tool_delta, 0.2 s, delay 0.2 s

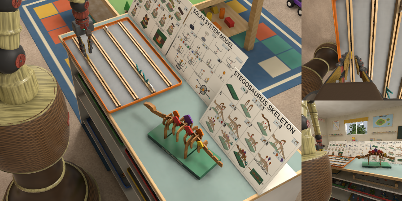R -327 1392 1609, 0 100 0, 88 0 48, 20. Camera 1466, -1 74 67, 100 1 0

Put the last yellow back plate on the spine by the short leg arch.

R499499508500500500500
